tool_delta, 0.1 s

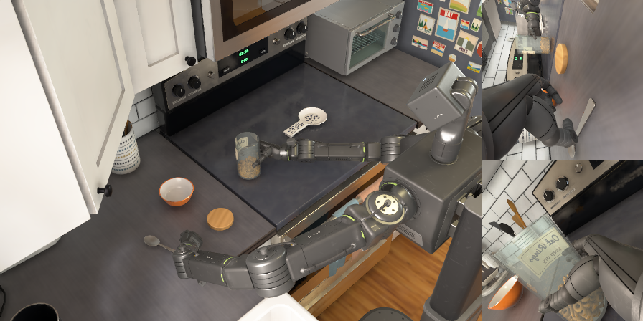R -29 1222 1332, -87 18 -47, -47 0 88, 76, tips 13 -6 104, 18 84 105, 4 82 107, -10 82 103, -23 89 85. L -225 1254 967, -53 75 39, -52 7 -85, 17, tips 14 -19 90, 14 -60 92, 5 -37 62, -8 -34 56, -18 -33 50. Camera 1293, -3 68 73, 100 4 0

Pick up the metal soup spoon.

R500500500500500500485t500545498i499479502m500471496r501496500l500500500 L495505503497506483497t500499500i500502500m500500501r500500499l500500501
